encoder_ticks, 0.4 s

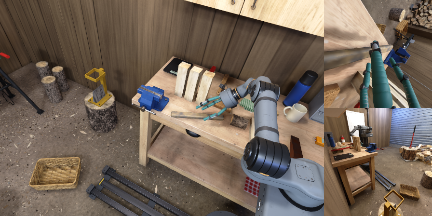R joints -11 92 79 50 19 88 55, 481 -361 936, 63 32 -71, -7 93 35, 80. Torso joints 865. Base. Camera 396 475 1753, 26 -65 -72, -88 -46 9
1921,3092,2943,2619,2264,3044,2677,80,865,0,0,2048

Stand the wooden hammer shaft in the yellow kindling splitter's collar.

1928,3086,2959,2614,2270,3033,2673,80,865,0,0,2048
